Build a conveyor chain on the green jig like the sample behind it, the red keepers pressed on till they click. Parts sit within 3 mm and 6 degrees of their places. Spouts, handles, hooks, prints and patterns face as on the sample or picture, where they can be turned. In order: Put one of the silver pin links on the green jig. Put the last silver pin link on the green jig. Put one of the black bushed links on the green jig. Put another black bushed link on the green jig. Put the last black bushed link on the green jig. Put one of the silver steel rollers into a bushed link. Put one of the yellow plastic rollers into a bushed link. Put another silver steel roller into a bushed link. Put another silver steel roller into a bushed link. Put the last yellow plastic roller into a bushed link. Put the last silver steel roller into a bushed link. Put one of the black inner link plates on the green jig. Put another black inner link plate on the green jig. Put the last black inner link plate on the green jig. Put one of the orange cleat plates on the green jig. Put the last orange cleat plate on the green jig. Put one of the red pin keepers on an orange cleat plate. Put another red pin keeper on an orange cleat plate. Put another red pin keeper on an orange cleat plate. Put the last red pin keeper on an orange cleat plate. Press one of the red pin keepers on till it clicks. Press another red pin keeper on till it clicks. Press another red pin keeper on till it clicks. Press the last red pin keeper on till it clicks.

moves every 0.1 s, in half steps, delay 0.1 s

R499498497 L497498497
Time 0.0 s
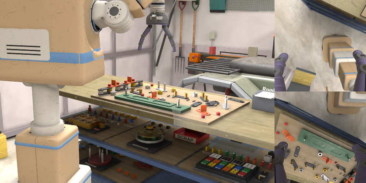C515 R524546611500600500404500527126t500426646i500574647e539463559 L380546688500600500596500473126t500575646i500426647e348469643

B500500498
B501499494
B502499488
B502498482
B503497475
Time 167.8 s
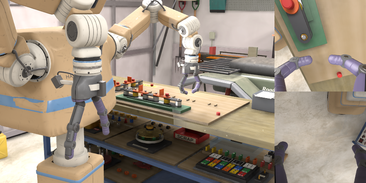C515 R475575425500600500542500591126t500426646i500574647e421486424 L567600621499600500581501558028t500523630i500478631e525507642

L590534456
L584534460
L577534464
L555524472
L533514483
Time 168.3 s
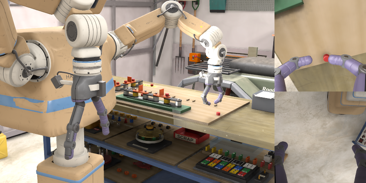C515 R475575425500600500542500591126t500426646i500574647e421486424 L589610610498600500582501558028t500523630i500478631e541514622

L514504494
hold
hold
hold
hold
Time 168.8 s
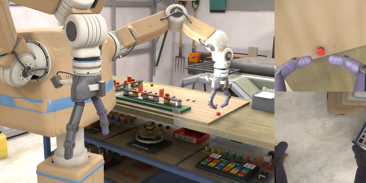C515 R475575425500600500542500591126t500426646i500574647e421486424 L592611609500600500582500558028t500523630i500478631e542515621

L498504499
L498512499
L497522501
L497530501t500495500i500505500
L496526499
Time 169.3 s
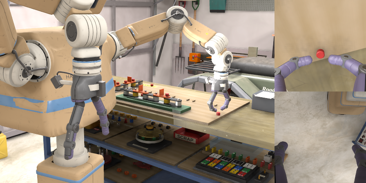C515 R475575425500600500542500591126t500426646i500574647e421486424 L592617609500600500582500558024t500520630i500480631e543518620

L496516499i500505500
Lt500497500i500505500
L497500501i500505500
Lt500497500i500505500
Lt500497500i500505500
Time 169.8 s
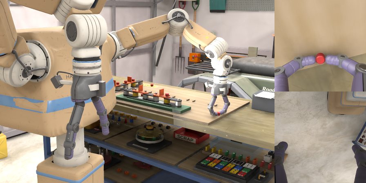C515 R475575425500600500542500591126t500426646i500574647e421486424 L593619609500600500582500558014t500516630i500486631e544519620

Lt500500499i500502498
Lt500498498i500505497
L498494499t500496497i500507495
L498482499
L496466501t500495498i500507497
L486442506
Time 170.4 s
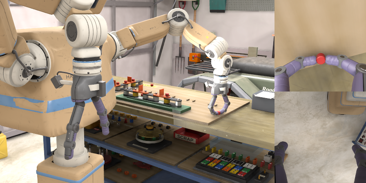C515 R475575425500600500542500591126t500426646i500574647e421486424 L593617609500600500582500558012t500516629i500487630e543517621

L473422512
L452418524i500508497
L434424535
L420436546
L408452550
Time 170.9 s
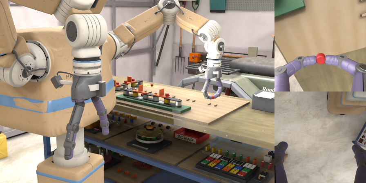C515 R475575425500600500542500591126t500426646i500574647e421486424 L582598615501600500582499558012t500516630i500487630e530504634

L403476553
L402492555
L401498554
L401498554e419504556
L401498554e411490541
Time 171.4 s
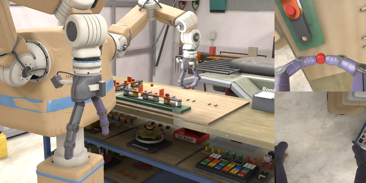C515 R475575425500600500542500591126t500426646i500574647e421486424 L557594629501600499582500558012t500516630i500487630e508506655

L399498553e406488531
L399498553e402488523
L406500549e407490514
L424512540e426504514
L445524528e454512512
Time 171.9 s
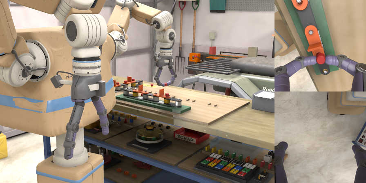C515 R475575425500600500542500591126t500426646i500574647e421487424 L532594643501600500582499558012t500516630i500487630e483504662

L467530517
L485528508
L493516502
hold
L498498499
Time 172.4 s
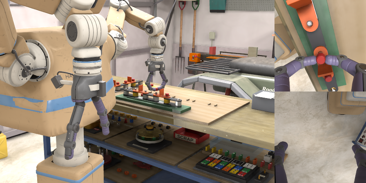C515 R475575425500600500542500591126t500426646i500574647e421486424 L526601646500600500582500558012t500516630i500487630e481506663

hold
L498498499
L498500499
L498504499
L498510499
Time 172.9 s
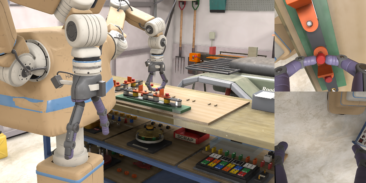C515 R475575425500600500542500591126t500426646i500574647e421486424 L526602646500600500582500558012t500516630i500487630e481507663

L498512499
L498510499
L496506499
L496502499
hold
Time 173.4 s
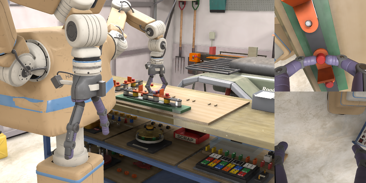C515 R475575425500600500542500591126t500426646i500574647e421486424 L526605646500600500582500558012t500516630i500487630e482508664

hold
Lt500497498i500506497
L498496499t500499499i500502499
Lt500501500i500499500
L497494501t500503500i500497500
L497484501t500505500i500495500
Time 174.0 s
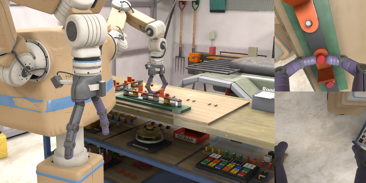C515 R475575425500600500542500591126t500426646i500574647e421486424 L526604646500600500582500558015t500517630i500486631e482508664

L496472505t500501500i500497500
L489456520500506500500t500504500i500493500
L483448539500514500500
L475460563500524500500
L466478586500530500500
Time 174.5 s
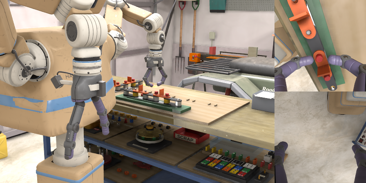C515 R475575425500600500542500591126t500426646i500574647e421486424 L523595654500600500587500549027t500522630i500479631e474503661

L462492597500532500500
L460500603501536498500
L461516601503536499500
L463536593502532501500
L470556581502528501500
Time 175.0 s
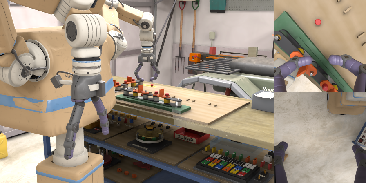C515 R475575425500600500542500591126t500426646i500574647e421486424 L514598680500600499598500521029t500523630i500478631e468504661

L475570565502524501500
L486558537502514501500
L492540518504508499500
L496518505
hold
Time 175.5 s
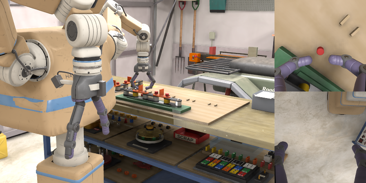C515 R475575425500600500542500591126t500426646i500574647e421486424 L511611690500600500600500509029t500523630i500478631e471510665

L499498497500500500500
hold
hold
L496504499
L496512499
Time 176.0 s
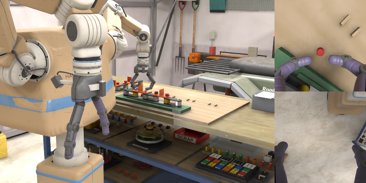C515 R475575425500600500542500591126t500426646i500574647e421486424 L511612690500600500600500509029t500523630i500478631e471511665

L499522497
L499528497t500494500i500505500
L498524499
L498516499i500505500
Lt500497500i500505500
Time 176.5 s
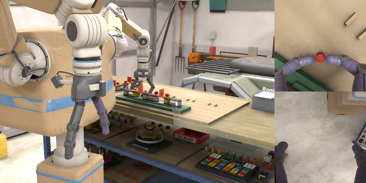C515 R475575425500600500542500591126t500426646i500574647e421486424 L511619690500600500600500509019t500518630i500482631e473514667

L498500499i500505500
Lt500498500i500505500
Lt500502500i500501500
Lt500500499i500503498
Lt500498498i500505497
L496494499t500495497i500507496
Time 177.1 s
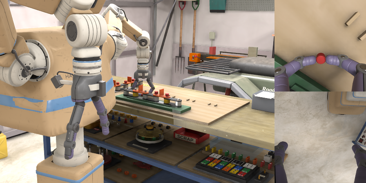C515 R475575425500600500542500591126t500426646i500574647e421486424 L511619690500600500600500509015t500517630i500486630e473515667

L496482499
L499466497t500495498i500507497
L503442484500498500500e485474487
L510422468500496500500
L519416447500494500500
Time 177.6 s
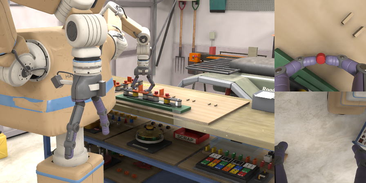C515 R475575425500600500542500591126t500426646i500574647e421486424 L512610688500600500600500510012t500516629i500487630e470509664

L527420431498494499500t500495499
L532424420498492499500
L533432416497492501500
L532450416497492501500
L531468418498492499500
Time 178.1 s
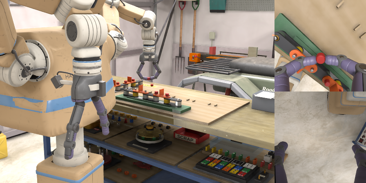C515 R475575425500600500542500591126t500426646i500574647e421486424 L520591668500600501599500516012t500515630i500487630e470499658

L524486438498492499500
L515494461
L506498481
hold
hold
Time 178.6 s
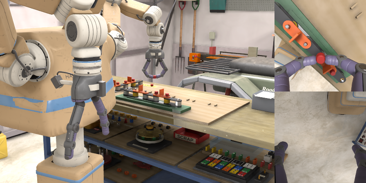C515 R475575425500600500542500591126t500426646i500574647e421486424 L525588657500600500598500521012t500515630i500487630e473498658

hold
B497501500
B490505500
B479510500
B468516500
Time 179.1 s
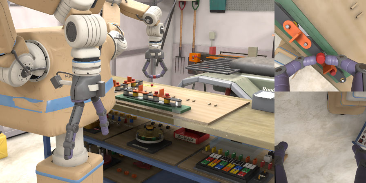C515 R474575427500600500542500591126t500426646i500574647e418486427 L523588658500600500598500521012t500515630i500487630e469498662

B459520499
B451524499
B445526499
B443528500
B444527500
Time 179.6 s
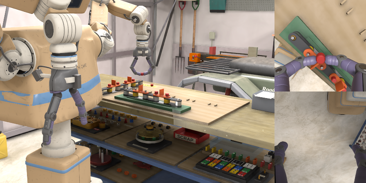C515 R455575449500600500542500591126t500426646i500574647e399486450 L505588680500600500598500520012t500515630i500487630e452498684

B445527500
B450524499
B457521499
B466516500
B476512500
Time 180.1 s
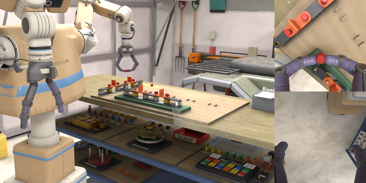C515 R437575472500600500542500591126t500426646i500574647e382486471 L487588703500600500598500520012t500515630i500487630e435498705

B489506500
hold
hold
hold
hold
